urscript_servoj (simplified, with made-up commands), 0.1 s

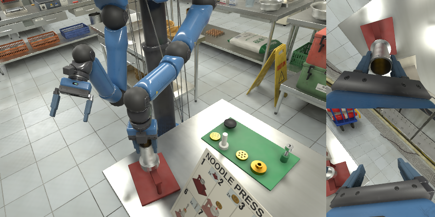R joints 30 18 143 0 -109 153, 482 -449 336, 68 -39 -62, -21 -91 35, 94. L joints -41 67 30 0 -97 23, 586 -223 192, 0 0 -100, 30 95 0, 51. Torso joints 654. Base. Camera 1092 -248 780, -76 15 -63, 27 96 -9
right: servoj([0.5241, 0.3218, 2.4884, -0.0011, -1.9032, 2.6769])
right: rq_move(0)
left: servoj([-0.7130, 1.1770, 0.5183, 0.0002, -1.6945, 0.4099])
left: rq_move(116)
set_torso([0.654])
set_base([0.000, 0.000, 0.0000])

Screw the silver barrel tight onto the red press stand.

right: servoj([0.5224, 0.3220, 2.4906, -0.0028, -1.9050, 2.6770])
left: servoj([-0.7127, 1.1693, 0.5331, 0.0003, -1.7021, 0.0344])
left: rq_move(145)
set_base([0.000, 0.000, 0.0002])
